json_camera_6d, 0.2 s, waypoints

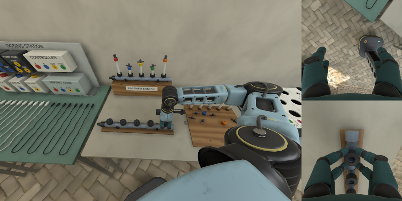R 78 132 590, -1 68 73, -2 73 -68, 12, tips 19 -14 129, 19 15 130, -19 13 130, -19 -14 130. L -463 236 217, 0 68 73, 87 -36 34, 112, tips 19 66 131, 19 -66 131, -19 -66 131, -19 66 131. Base. Head -29 47. Camera 1388, 0 -68 -73
{"right": {"position": [0.078, 0.132, 0.590], "rotation": [1.000, 0.019, -0.011, -0.021, 0.731, -0.682], "gripper": 0.012, "thumb": [0.019, -0.014, 0.129], "index": [0.019, 0.015, 0.130], "middle": [-0.019, 0.013, 0.130], "ring": [-0.019, -0.014, 0.130]}, "left": {"position": [-0.463, 0.236, 0.217], "rotation": [-0.491, -0.636, 0.596, 0.871, -0.357, 0.336], "gripper": 0.112, "thumb": [0.019, 0.066, 0.131], "index": [0.019, -0.066, 0.131], "middle": [-0.019, -0.066, 0.131], "ring": [-0.019, 0.066, 0.131]}, "base": [0.000, 0.000, 0.000], "head": [-0.512, 0.818]}

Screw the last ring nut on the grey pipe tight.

{"right": {"position": [0.078, 0.131, 0.590], "rotation": [0.763, 0.474, -0.438, -0.646, 0.558, -0.522], "gripper": 0.000, "thumb": [0.019, -0.006, 0.126], "index": [0.019, -0.001, 0.123], "middle": [-0.019, -0.001, 0.124], "ring": [-0.019, 0.002, 0.123]}, "left": {"position": [-0.463, 0.236, 0.217], "rotation": [-0.491, -0.637, 0.595, 0.871, -0.357, 0.336], "gripper": 0.112, "thumb": [0.019, 0.066, 0.131], "index": [0.019, -0.066, 0.131], "middle": [-0.019, -0.066, 0.131], "ring": [-0.019, 0.066, 0.131]}, "base": [0.000, 0.000, 0.000], "head": [-0.511, 0.818]}
